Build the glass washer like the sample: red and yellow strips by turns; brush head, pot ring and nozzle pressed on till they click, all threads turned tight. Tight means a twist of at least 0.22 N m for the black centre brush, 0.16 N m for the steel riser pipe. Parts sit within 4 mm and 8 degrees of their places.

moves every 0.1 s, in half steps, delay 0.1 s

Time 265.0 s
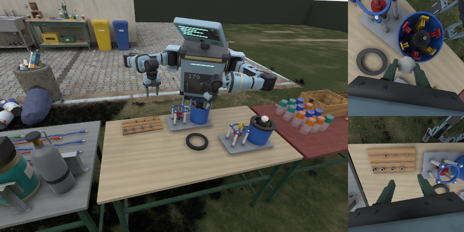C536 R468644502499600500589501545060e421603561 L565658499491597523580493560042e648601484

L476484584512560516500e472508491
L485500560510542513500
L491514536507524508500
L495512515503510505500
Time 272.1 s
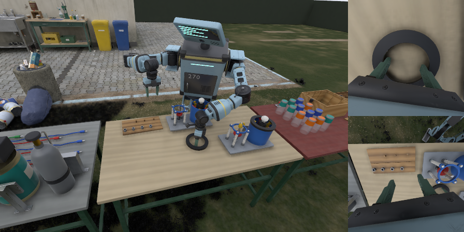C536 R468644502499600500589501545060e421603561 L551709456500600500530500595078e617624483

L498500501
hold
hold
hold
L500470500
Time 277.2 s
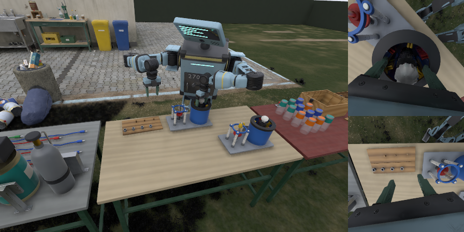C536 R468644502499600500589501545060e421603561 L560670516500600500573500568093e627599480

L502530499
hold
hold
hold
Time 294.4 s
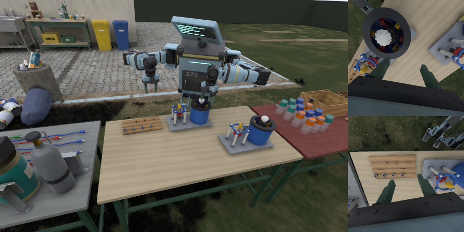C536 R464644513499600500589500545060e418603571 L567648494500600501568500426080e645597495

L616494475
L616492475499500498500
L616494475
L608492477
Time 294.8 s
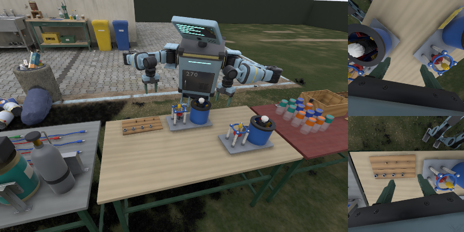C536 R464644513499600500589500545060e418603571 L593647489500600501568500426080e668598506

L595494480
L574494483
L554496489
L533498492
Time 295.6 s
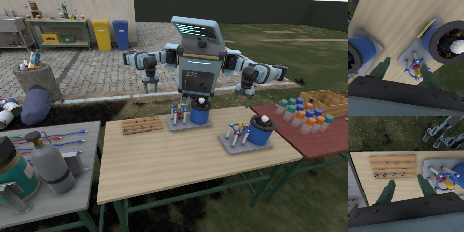C536 R464644513499600500589501545060e418603571 L618645483501600501568500426080e684600521

hold
hold
hold
hold
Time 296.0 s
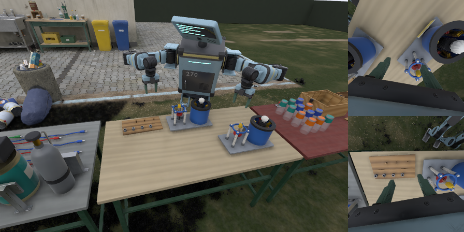C536 R464644513499600500589501545060e418603571 L618645483501600501568500426080e684600521

hold
hold
hold
hold
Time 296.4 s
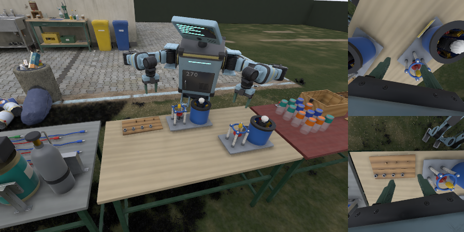C536 R464644513499600500589501545060e418603571 L618645483501600501568500426080e684600521

done
